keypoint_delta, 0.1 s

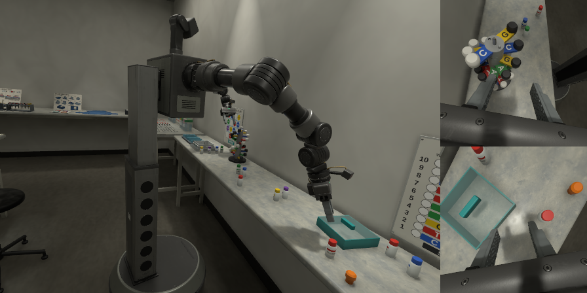R 402 358 655, 37 91 -17, -43 0 -90, 48. L 91 200 1603, 20 74 -64, -96 1 -29, 58. Base. Camera 467, 2 24 97, 100 -9 0

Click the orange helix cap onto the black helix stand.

R504510441496500494502500505 L467534522499500499499501498 B500500500
